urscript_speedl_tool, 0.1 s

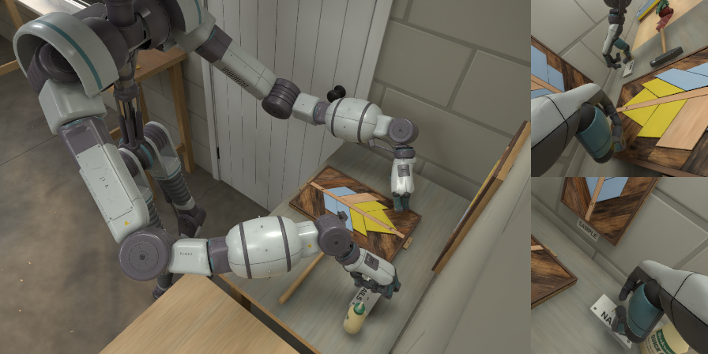R 328 994 517, 14 99 -7, 90 -16 -40, 3, tips 24 41 133, 27 75 136, 9 54 92. L 461 986 803, 18 97 -16, 13 14 98, 0, tips 24 -48 133, 28 -66 135, 9 -55 80. Base. Camera 1897, 2 73 69, 100 -3 0

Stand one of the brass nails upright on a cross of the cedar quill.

speedl(in_tool([0.000, 0.000, 0.000, 0.00, 0.00, 0.00]), a=5) # right
rq_move(248) # right
set_thumb([0.000, 0.000, 0.000]) # right
set_index([0.000, 0.000, 0.000]) # right
set_middle([0.000, 0.000, 0.000]) # right
speedl(in_tool([-0.105, 0.132, -0.002, -0.03, -0.02, -0.18]), a=5) # left
rq_move(254) # left
set_thumb([0.000, 0.000, 0.000]) # left
set_index([0.000, 0.000, 0.000]) # left
set_middle([0.000, 0.000, 0.000]) # left
set_base([0.000, 0.000, 0.00])
